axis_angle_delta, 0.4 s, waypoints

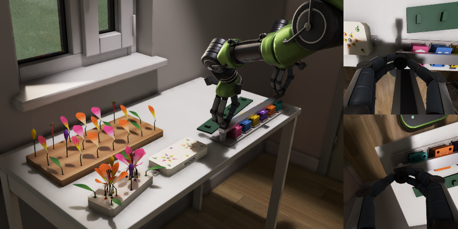R 388 -316 78, 1 1 -100, 17 99 1, 21, tips 0 -20 144, 12 18 145, -12 18 145. L 389 75 78, 0 1 -100, -5 -100 -1, 20, tips 0 20 144, 12 -17 145, -12 -17 145. Base. Camera -185 1027 608, 58 -70 -43, -76 -65 4

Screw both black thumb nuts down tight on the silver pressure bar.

right position: -0.1 0.1 0.1; rotation: 0.00 0.01 -1.00 61.8; gripper: 0.6; thumb: 0.0 2.1 -0.9; index: 0.0 -1.6 -0.6; middle: 0.0 -1.5 -0.5
left position: -0.1 0.0 0.1; rotation: -0.01 0.00 -1.00 65.7; gripper: 0.5; thumb: 0.0 -2.3 -1.0; index: 0.0 1.6 -0.6; middle: 0.0 1.8 -0.7
base: 0.0 0.0 0.0
